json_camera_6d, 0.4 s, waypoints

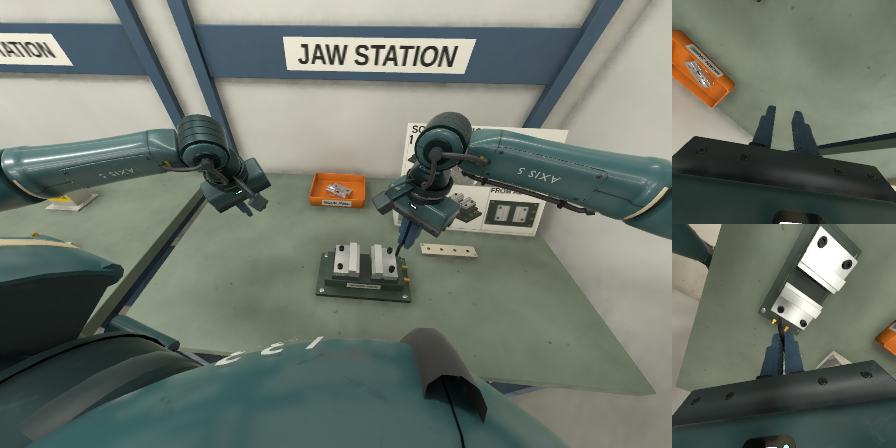R 142 32 453, -1 69 73, -65 -55 52, 5. L -188 -39 520, 2 37 93, -83 52 -19, 24. Base. Head 20 46. Camera 520, 0 -69 -72
{"right": {"position": [0.142, 0.032, 0.453], "rotation": [-0.756, 0.471, -0.455, -0.655, -0.552, 0.516], "gripper": 0.005}, "left": {"position": [-0.188, -0.039, 0.520], "rotation": [0.554, 0.768, -0.321, -0.832, 0.520, -0.192], "gripper": 0.024}, "base": [0.000, 0.000, 0.000], "head": [0.353, 0.803]}

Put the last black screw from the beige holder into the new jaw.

{"right": {"position": [0.138, 0.045, 0.466], "rotation": [-0.728, 0.488, -0.481, -0.685, -0.534, 0.495], "gripper": 0.000}, "left": {"position": [-0.189, -0.040, 0.520], "rotation": [0.554, 0.768, -0.320, -0.832, 0.521, -0.191], "gripper": 0.024}, "base": [0.000, 0.000, 0.000], "head": [0.353, 0.803]}
